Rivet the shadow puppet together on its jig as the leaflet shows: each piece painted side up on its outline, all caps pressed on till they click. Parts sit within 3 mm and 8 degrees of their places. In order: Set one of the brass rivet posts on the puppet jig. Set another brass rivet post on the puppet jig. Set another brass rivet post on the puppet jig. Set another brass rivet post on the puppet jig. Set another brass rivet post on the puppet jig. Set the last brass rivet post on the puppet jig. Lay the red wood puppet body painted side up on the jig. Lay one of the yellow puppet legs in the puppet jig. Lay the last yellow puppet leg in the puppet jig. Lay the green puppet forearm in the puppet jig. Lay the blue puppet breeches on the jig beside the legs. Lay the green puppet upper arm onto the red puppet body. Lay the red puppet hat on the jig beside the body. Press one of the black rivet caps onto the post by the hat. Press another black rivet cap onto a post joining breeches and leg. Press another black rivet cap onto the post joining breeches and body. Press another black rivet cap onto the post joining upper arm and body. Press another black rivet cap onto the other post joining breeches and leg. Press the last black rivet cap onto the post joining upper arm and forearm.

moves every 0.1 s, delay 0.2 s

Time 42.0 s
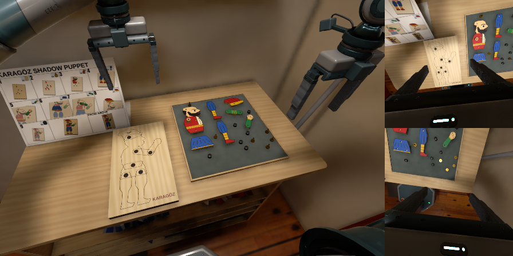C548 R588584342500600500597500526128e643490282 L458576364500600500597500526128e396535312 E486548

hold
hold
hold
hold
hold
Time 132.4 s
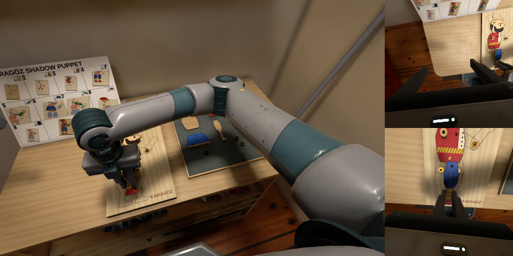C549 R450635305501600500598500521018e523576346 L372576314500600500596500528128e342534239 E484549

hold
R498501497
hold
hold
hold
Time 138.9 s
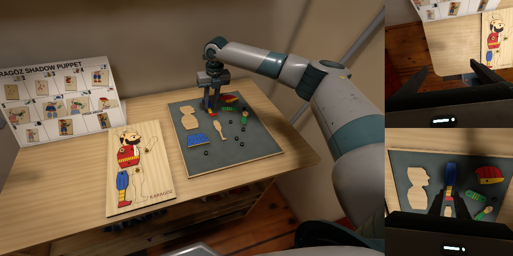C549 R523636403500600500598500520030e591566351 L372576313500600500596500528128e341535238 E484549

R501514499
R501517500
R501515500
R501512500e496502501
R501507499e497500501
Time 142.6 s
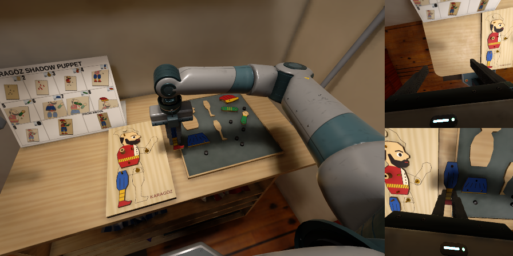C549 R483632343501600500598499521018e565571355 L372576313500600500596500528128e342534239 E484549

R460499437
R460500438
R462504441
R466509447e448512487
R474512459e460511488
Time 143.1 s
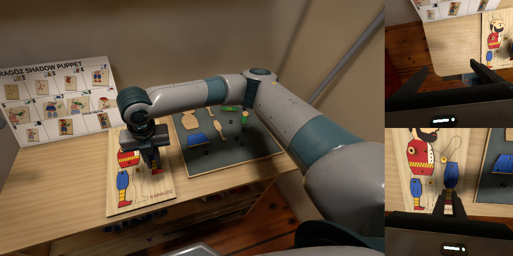C549 R468632319501600500598499521018e542575352 L372576314500600500596500528128e342534239 E484549

R482512471
R490508483
hold
hold
R501500498
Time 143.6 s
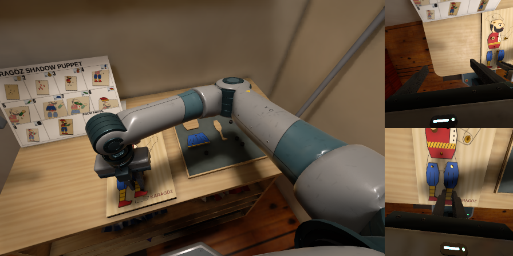C549 R459636306501600500598499521018e531578349 L372576314500600500596500528128e342534239 E484549

hold
hold
R501501500
R501503500
R501504500
R501505499
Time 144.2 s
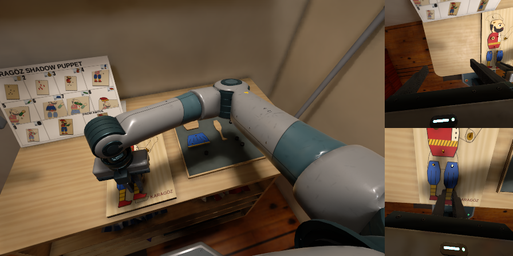C549 R459638305500600500598500521018e531579348 L372576314500600500596500528128e342534239 E484549

R501504499
R501504499
R501505500
R501507500
R501508499
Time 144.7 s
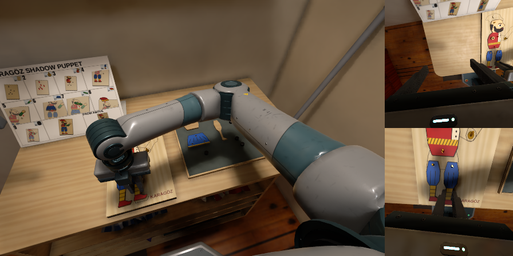C549 R459639305500600500598500521018e531580348 L372576314500600500596500528128e342534239 E484549

R501508499
R501507499
R501506500
R501504500
hold
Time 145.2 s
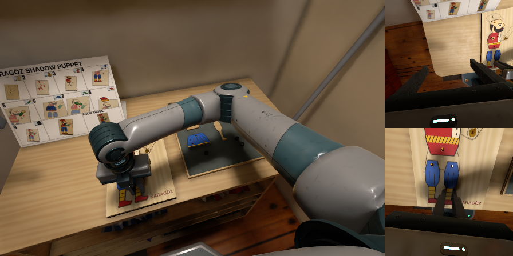C549 R459643305500600500598500521018e532582348 L372576314500600500596500528128e342534239 E484549

hold
R501500499500500500518
hold
hold
hold
R501498500
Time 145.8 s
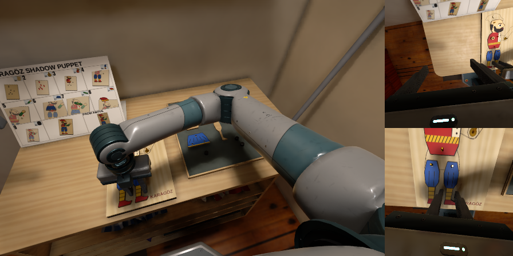C549 R459643305500600500598500521036e532583347 L372576314500600500596500528128e342534239 E484549

R501491500
R501483500
R501474499
R502470499
R506474502500502500500
R511481508500503500500
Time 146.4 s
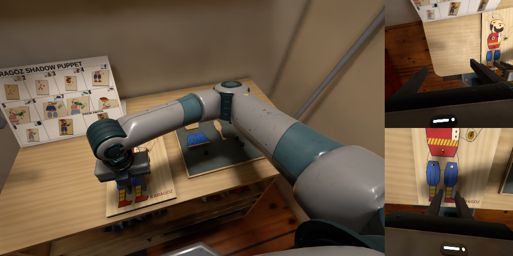C549 R459636305500600500598500521036e531579348 L372576314500600500596500528128e342534239 E484549

R523490517500505500500
R534495526500506500500
R546497534500508500500
R554498540500508500500
R558499544500508500500e574493508
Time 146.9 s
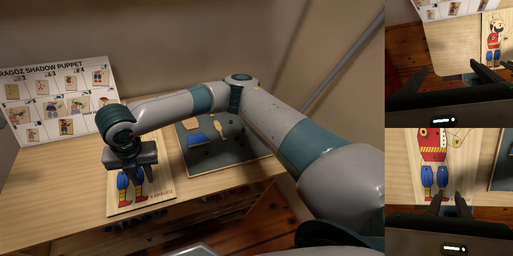C549 R467632313500600500599500515036e542576352 L372576314500600500596500528128e342534239 E484549

R560499546500508500500
R560499546500509500500
R561499546500509500500
R561499546500509500500
R561499546501508499500
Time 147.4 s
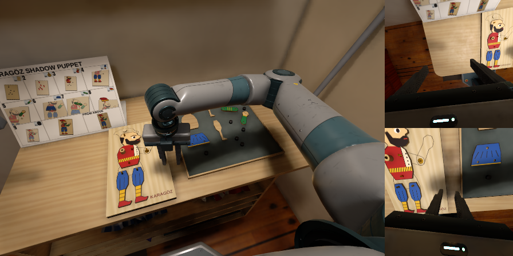C549 R490632331499600500600501503036e571574353 L372576314500600500596500528128e342535239 E484549

R561499547501508499500
R561500547501508499500
R561500547500508500500e560487481
R561500546500509500500
R562499546500509500500
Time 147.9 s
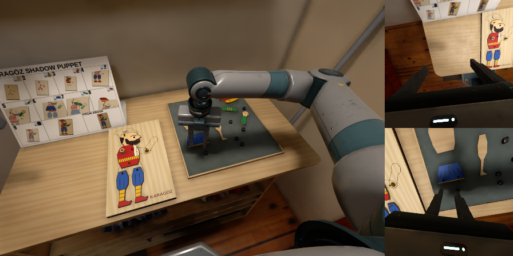C549 R513632349500600500600500492036e598571348 L372576314500600500596500528128e341535238 E484549

R561499546501509500500
R561498547501508500500
R561499547501508500500
R561499547501508499500
R560500546500509499500
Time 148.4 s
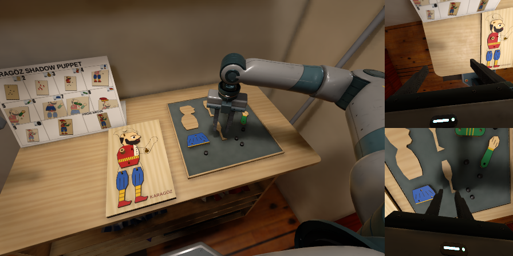C549 R536632368499600500598500481036e616566339 L372576314500600500596500528128e341535239 E484549

R557503542500509499500
R551507537501508500500e516495489
R540510529501507500500
R528510521501505500500
R516507512501504500500
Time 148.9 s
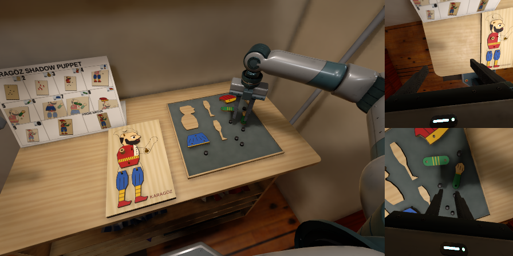C549 R557634385500600499595500470036e625564334 L372576314500600500596500528128e341535238 E484549

hold
hold
hold
hold
hold
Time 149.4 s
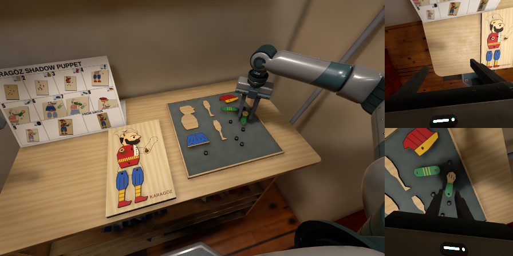C549 R561636388500600500594500466036e626564333 L372576314500600500596500528128e341534239 E484549

hold
hold
R499499499
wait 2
R499504499500499500500
R500509498
R500515498
R500517499
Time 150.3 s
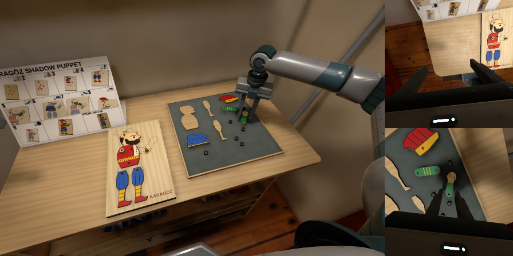C549 R560637388500600500594500467036e626565333 L372576314500600500596500528128e341535239 E484549

R500515499
R500512499
R500507499
hold
hold
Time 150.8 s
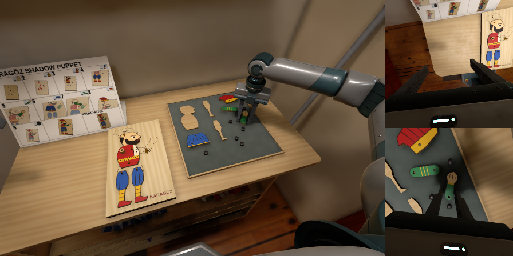C549 R560643388500600500594500467036e625567333 L372576314500600500596500528128e341534239 E484549

R500500499
hold
hold
R500499499500500500464
hold
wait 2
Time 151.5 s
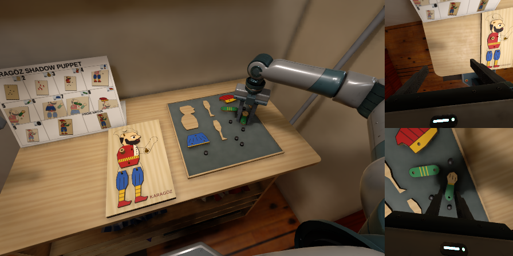C549 R560643388500600500594500467026e625568333 L372576314500600500596500528128e341535239 E484549

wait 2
R500491499
R500482499
R501473499
R500469499
R495473497
R488480495
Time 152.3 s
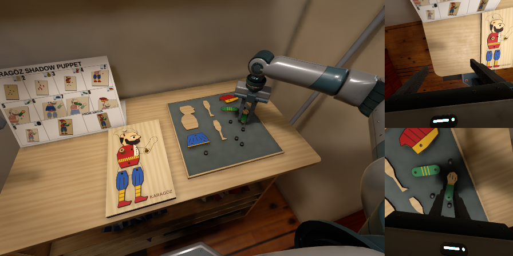C549 R560638387500600500594500467026e626565333 L372576314500600500596500528128e341535239 E484549

R475489490
R462495485
R449498480e473502519
R442499477e466505522
R438499475e462506523
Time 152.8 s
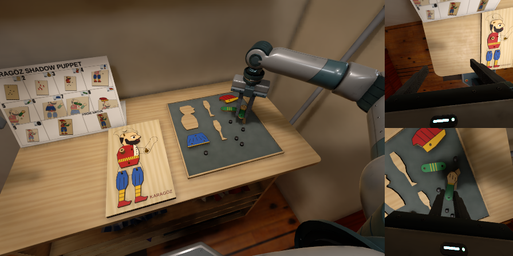C549 R552632385500600500594500467026e621565337 L372576314500600500596500528128e341534239 E484549

R437498475e459507523
R437498475
R437499475
R437499475
R437500475
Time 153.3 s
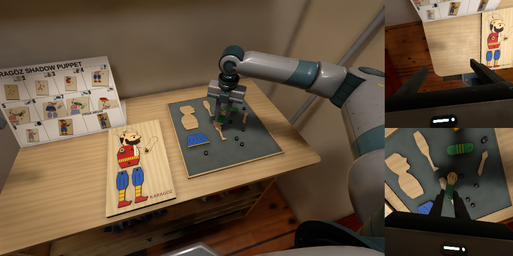C549 R528632375500600500594500467026e605567345 L372576314500600500596500528128e341535238 E484549

R437499475
R436499475e443504517
R437499475
R437499475
R437499474
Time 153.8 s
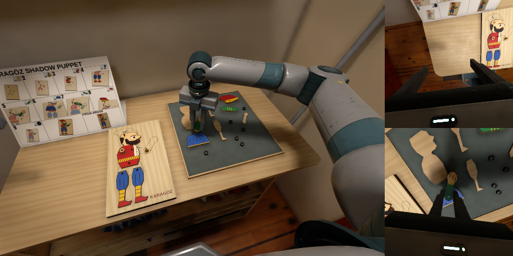C549 R503632366500600500594500467026e584570352 L372576313500600500596500528128e341535238 E484549

R437499475
R437499475
R437500475
R440504476
R446509478e444504496
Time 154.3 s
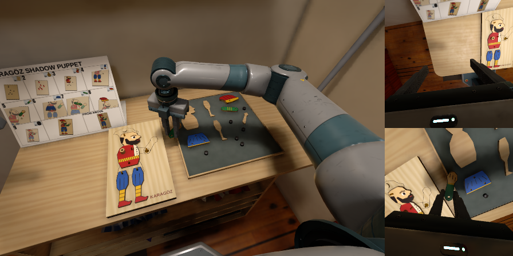C549 R478632356500600500594500467026e560572354 L372576313500600500596500528128e342534238 E484549

R458512483e457505495
R470512487e469506495
R483508492
R492505496
hold
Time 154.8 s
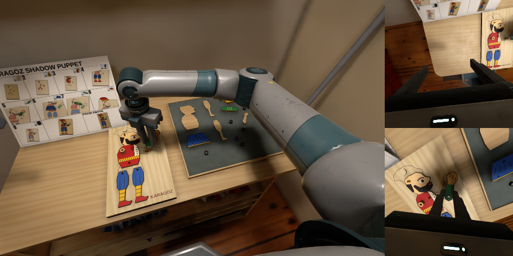C549 R459636348500600500594500467026e544574353 L372576313500600500596500528128e342534239 E484549

R500500499
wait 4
R502499499
hold
hold
R502499500
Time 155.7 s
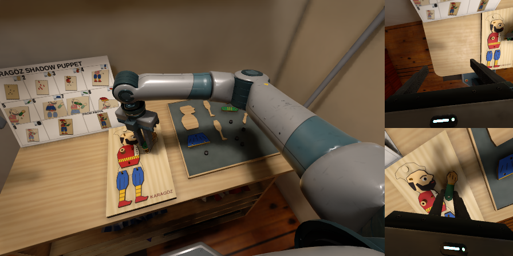C549 R459637348500600500594500467026e544574353 L372576313500600500596500528128e342534239 E484549

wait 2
R501501499500499500500
R501503499
R501504499500498500500
R501504500
R501504500
R501504500
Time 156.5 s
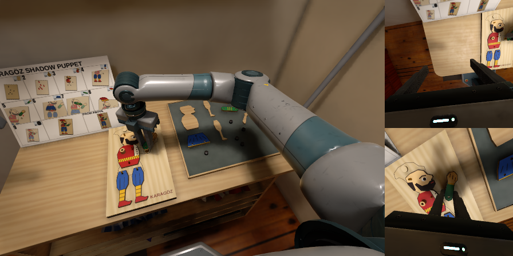C549 R459638348500600500595500468026e544575352 L372576313500600500596500528128e342534239 E484549

R501505499
R501506499
R501507499
R500508500
R500508500
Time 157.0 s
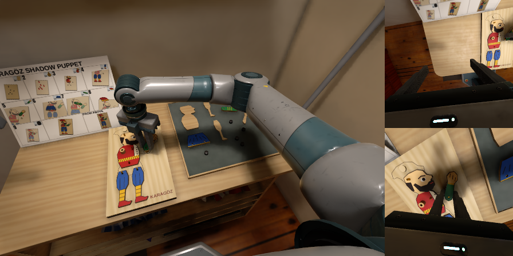C549 R459640348500600500595500469026e544576352 L372576313500600500596500528128e342534239 E484549

R501506499
R501504499
hold
hold
hold
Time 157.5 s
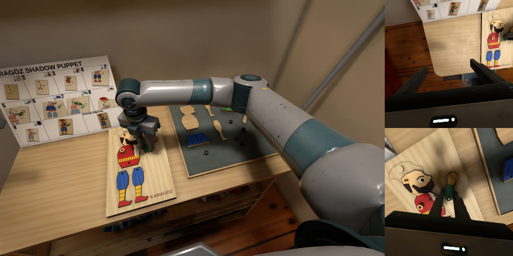C549 R459643348500600500595500469026e544578352 L372576313500600500596500528128e342534239 E484549

hold
R501500499500500500515
R501500499500500500510
hold
hold
R501498499
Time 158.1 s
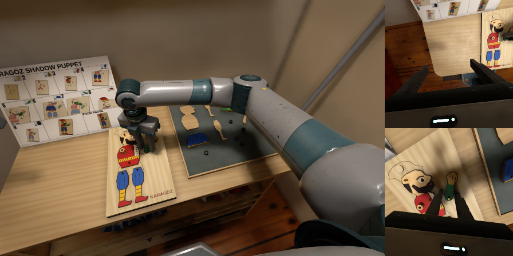C549 R459643348500600500595500469036e544578352 L372576314500600500596500528128e342534239 E484549

R501492499
R501483499
R501475500
R501471500
R501477500
hold
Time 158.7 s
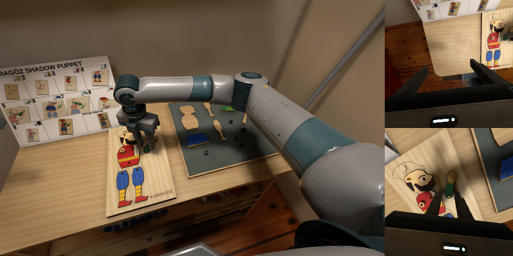C549 R459637348500600500595500469036e544575352 L372576313500600500596500528128e342534239 E484549

hold
hold
hold
hold
R506498500500496500529
R511496501500492500500
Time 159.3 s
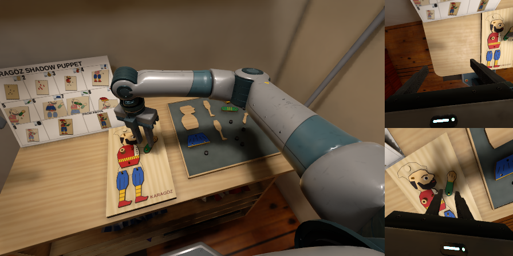C549 R459634348500600500595500469036e543573353 L372576313500600500596500528128e342534239 E484549

R516495503500485500500
R519494504500480500500
R520494504500476500500
R521495504500474500500e520490504
R521497504500474500500e520492503
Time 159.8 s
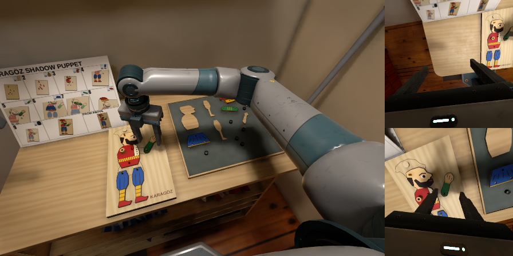C549 R464633349500600500599500488065e548572354 L372576313500600500596500528128e342534239 E484549

R521498504500474500500
R522499504500474500500
R521499504500473500500
R522499504500473500500
R521499503500473500500
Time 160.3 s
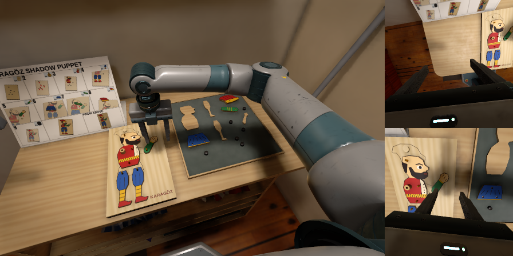C549 R472632351500600500597500524065e557569355 L372577313500600500596500528128e342535239 E484549

R521499504500474500500
R521499504500474500500
R521499504500474500500
R521499504500474500500
R522499504500474500500
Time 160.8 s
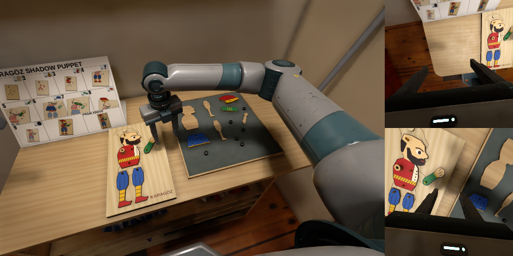C549 R479632353500600500582500557065e565568355 L372577313500600500596500528128e342535238 E484549

R522499504500474500500
R522500505500474500500
R521500504500474500500e518493499
R521499504500473500500
R521499504500473500500
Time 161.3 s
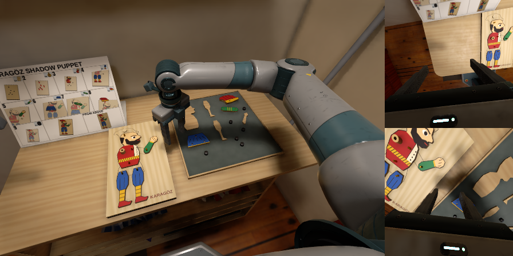C549 R487632355500600500557500582065e573567355 L372577313500600500596500528128e342535238 E484549

R522499504500474500500
R522499504500474500500
R522499504501474500500
R521499504501474500500
R521499504500474500500
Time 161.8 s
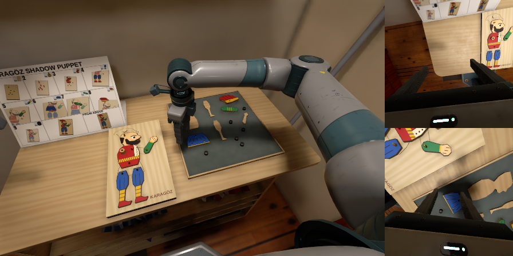C549 R495632357500600500524500597065e581564354 L372577313500600500596500528128e341535238 E484549

R521500504500474500500
R521504504500473500500
R521508504500474500500
R520510504500478499500
R517510503500482500500
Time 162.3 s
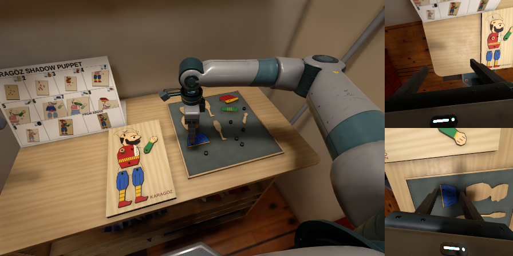C549 R504634359500600500485500599065e588564352 L372577313500600500596500528128e341535238 E484549

R512507502
R507504501500494500500
hold
hold
R501500499
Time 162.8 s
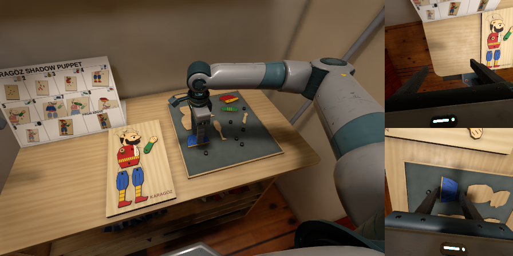C549 R507636360500600500472500596065e592565351 L372577313500600500596500528128e341535238 E484549

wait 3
R501504499
R502509499
R502514498500499500500
R502516499
R502515499
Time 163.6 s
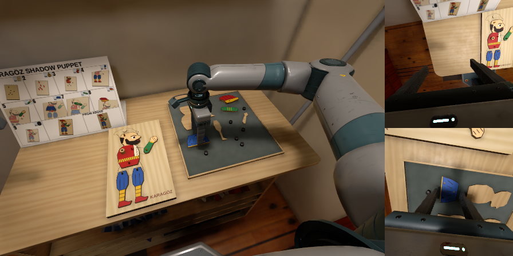C549 R508638360500600500472500596065e592566351 L372577313500600500596500528128e341535238 E484549

R501512499
hold
hold
hold
hold
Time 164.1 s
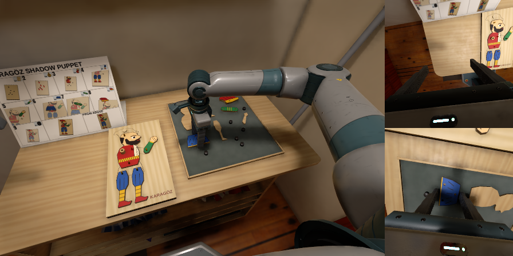C549 R508643360500600500471501596065e592569350 L372577313500600500596500528128e341535238 E484549

R501499499501500500460
R501499499501500500460
R501499499500500500460
R501499500500500500490
R501499500500500500490
